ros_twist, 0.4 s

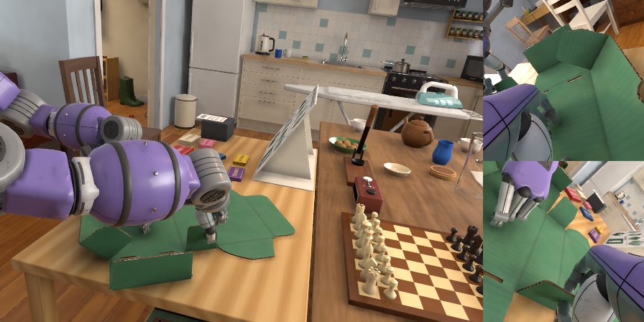R 652 -112 815, 23 0 -97, 20 98 5, 0, tips 18 36 105, 20 52 105, 7 45 71, -10 40 61. L 506 2 779, 2 0 -100, -36 93 -1, 29, tips 16 -16 107, 16 -77 107, 6 -44 74, -10 -40 66. Base. Camera 472 -700 1230, 33 87 -36, 94 -32 11

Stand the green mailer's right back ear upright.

right_twist: {linear: {x: -0.003, y: 0.000, z: 0.003}, angular: {x: 0.00, y: 0.00, z: 0.00}}
right_gripper: {position: 0.000}
right_thumb: {thumb_x: 0.001, thumb_y: 0.008, thumb_z: 0.000}
right_index: {index_x: 0.001, index_y: -0.009, index_z: -0.001}
right_middle: {middle_x: 0.000, middle_y: 0.002, middle_z: -0.005}
right_ring: {ring_x: 0.000, ring_y: 0.003, ring_z: -0.008}
left_twist: {linear: {x: 0.000, y: 0.000, z: 0.000}, angular: {x: 0.00, y: 0.00, z: 0.00}}
left_gripper: {position: 0.031}
left_thumb: {thumb_x: 0.002, thumb_y: -0.001, thumb_z: 0.002}
left_index: {index_x: 0.000, index_y: 0.000, index_z: 0.000}
left_middle: {middle_x: 0.000, middle_y: 0.000, middle_z: 0.000}
left_ring: {ring_x: 0.000, ring_y: 0.000, ring_z: 0.000}
cmd_vel: {linear: {x: 0.000, y: 0.000}, angular: {z: 0.000}}
